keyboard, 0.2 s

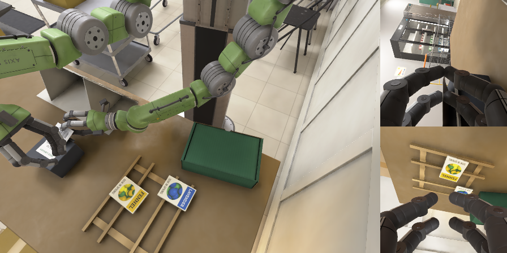R -327 440 200, 53 81 -26, 28 12 95, 13, tips 19 -14 147, 18 15 147, -18 14 147, -18 -14 147. L -426 580 382, -100 8 -3, 8 99 14, 0, tips 18 7 146, 18 -6 146, -18 -7 146, -18 7 147. Base. Camera 1460, 0 84 54, 100 0 0

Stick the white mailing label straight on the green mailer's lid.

R> x1 L> a4 r21 s8
